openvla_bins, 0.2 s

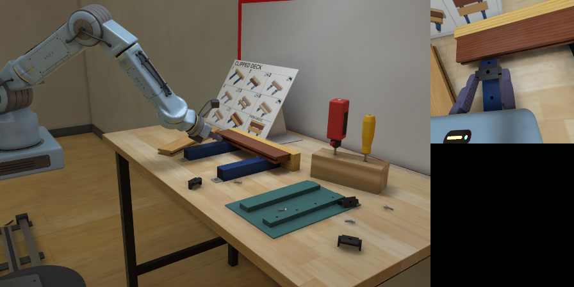R 7 -18 1260, 71 39 59, 53 25 -81, 43. Base. Camera 431, 0 -95 -31

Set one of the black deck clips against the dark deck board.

128 128 128 128 128 128 118 128 128 128
